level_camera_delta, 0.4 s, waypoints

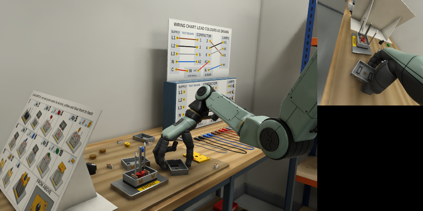R 66 367 852, 2 100 -8, -98 0 -20, 72, tips 19 11 149, 31 102 150, 8 101 150, -13 49 80. Base. Camera 399, 0 19 98, 100 -2 0

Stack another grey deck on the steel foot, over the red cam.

R500502500500500500487t500509500i500492500m500495500r500500500
